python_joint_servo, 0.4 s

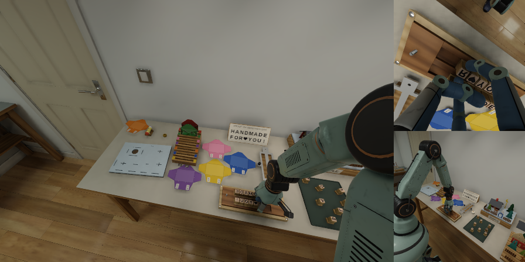R joints -1 25 129 -7 20 -86, 345 -7 55, -4 -4 -100, -5 100 -4, 30, tips 0 29 102, 17 10 148, -18 9 146. Torso joints 283. Base. Head 11 44. Camera 52 225 737, 70 14 -70, 19 -98 0
arm.servo_j([-0.009, 0.443, 2.255, -0.123, 0.354, -1.497])
arm.gripper.move(0.030)
arm.move_thumb(0.000, 0.029, 0.102)
arm.move_index(0.017, 0.010, 0.148)
arm.move_middle(-0.018, 0.009, 0.146)
torso.move(0.283)
base.move(0.000, 0.000, 0.000)
head.move(0.191, 0.776)

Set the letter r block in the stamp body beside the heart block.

arm.servo_j([0.072, 0.391, 2.212, -0.063, 0.439, -1.492])
arm.gripper.move(0.033)
arm.move_index(0.018, 0.010, 0.148)
arm.move_middle(-0.020, 0.013, 0.148)
